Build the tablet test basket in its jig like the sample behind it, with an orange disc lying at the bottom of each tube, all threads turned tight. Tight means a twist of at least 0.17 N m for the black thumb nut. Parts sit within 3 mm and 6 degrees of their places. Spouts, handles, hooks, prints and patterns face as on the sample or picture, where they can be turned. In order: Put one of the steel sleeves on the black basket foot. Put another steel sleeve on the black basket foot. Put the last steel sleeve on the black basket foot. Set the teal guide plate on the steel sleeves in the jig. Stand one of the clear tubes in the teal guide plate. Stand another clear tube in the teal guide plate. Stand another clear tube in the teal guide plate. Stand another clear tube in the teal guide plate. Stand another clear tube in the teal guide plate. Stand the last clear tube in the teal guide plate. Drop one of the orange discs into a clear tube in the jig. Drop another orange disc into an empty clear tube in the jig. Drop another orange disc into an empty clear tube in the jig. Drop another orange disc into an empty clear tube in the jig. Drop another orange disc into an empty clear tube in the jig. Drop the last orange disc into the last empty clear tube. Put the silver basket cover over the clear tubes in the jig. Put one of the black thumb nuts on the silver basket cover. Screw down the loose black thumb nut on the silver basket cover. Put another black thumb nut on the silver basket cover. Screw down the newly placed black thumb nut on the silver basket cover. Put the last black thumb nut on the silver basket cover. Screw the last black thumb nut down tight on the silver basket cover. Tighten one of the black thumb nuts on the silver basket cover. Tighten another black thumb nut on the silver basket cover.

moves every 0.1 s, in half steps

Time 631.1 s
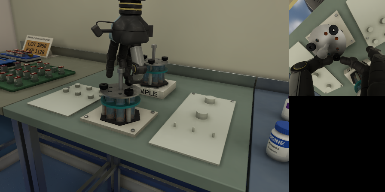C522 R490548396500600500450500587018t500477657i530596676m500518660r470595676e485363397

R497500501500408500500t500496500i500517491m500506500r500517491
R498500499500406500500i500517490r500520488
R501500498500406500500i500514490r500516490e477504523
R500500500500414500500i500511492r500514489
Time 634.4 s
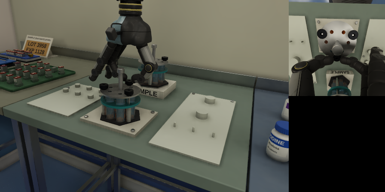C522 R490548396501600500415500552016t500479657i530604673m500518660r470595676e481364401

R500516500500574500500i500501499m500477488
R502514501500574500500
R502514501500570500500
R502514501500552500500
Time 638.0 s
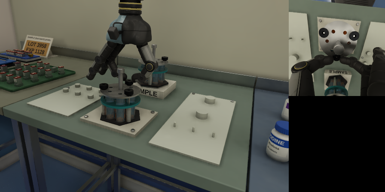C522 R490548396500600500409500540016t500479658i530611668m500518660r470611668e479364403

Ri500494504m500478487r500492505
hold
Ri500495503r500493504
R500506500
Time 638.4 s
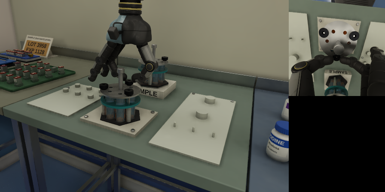C522 R490548396500600500409500540016t500479658i530606672m500518660r470604672e479363403

R500512500500502500500
R500514500500510500500i500498501r500497501
R500516500499522502500
R500516500499544502500i500497501m500478488r500497501
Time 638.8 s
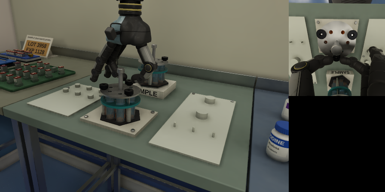C522 R490548396500600500414500551016t500478657i530602673m500517659r470598675e480364402

R503514499500566500500m500479489r500496501
R503512499500578500500i500497501
R503512499500576500500i500496502r500498501
R503512499500556500500
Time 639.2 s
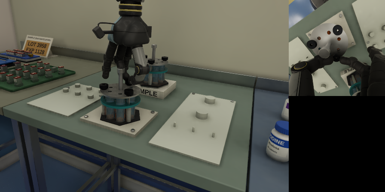C522 R490549396500600500450500587016t500478657i530598675m500518659r470595676e484364399

R503512499500532500500i500496502
R502512501500516500500
hold
hold
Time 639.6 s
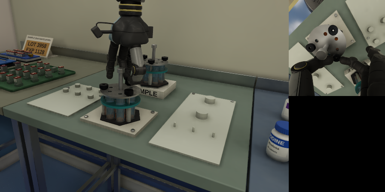C522 R490549396500600500458500591016t500478657i530595676m500518659r470595676e484364399

R501506498t500510495m500484492
R501502498t500503499m500494498
R500500500t500499500m500499500
R500494500m500501500
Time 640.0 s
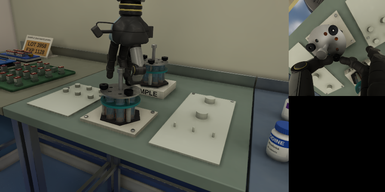C522 R490548396500600500459500591016t500478658i530595676m500517659r470595676e484364398

R500478500t500499500
R503462499t500498500m500502500
R506446492t500496500i500511494m500505500r500511494
R510436482t500493500i500517491m500508500r500517491
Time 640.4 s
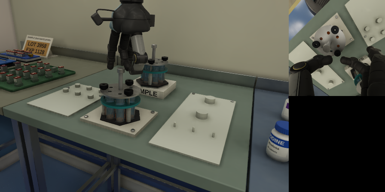C522 R491541395500600500459500591020t500476658i530597676m500519659r470597675e484356396

R519426469t500491500i500517490m500511500r500517490
R529422458t500490501i500515489m500511500r500516489
R531422452i500511492r500514490
R529426451i500511491m500504501r500511492
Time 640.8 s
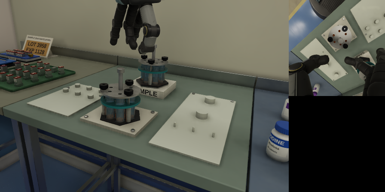C522 R496525387501600500459500591042t500466658i530617663m500531659r470618662e487340383

R523442462t500498500r500506495
R517460475r500502498
R507480488
R503494497i500501499r500504496
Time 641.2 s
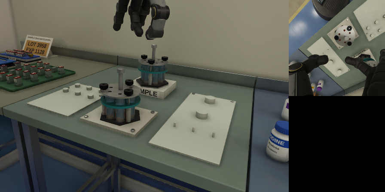C522 R500515381500600500459500591045t500464658i530624657m500533660r470621660e489331373

hold
hold
R500500500
hold
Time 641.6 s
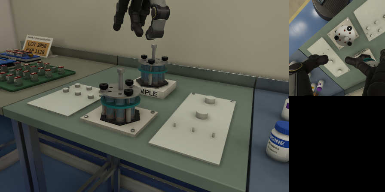C522 R500515381500600500459500591045t500464658i530625657m500533660r470622660e489331372

hold
hold
hold
hold
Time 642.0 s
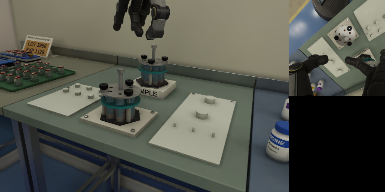C522 R500515381500600500459500591045t500464658i530625657m500533660r470622660e489331372

done
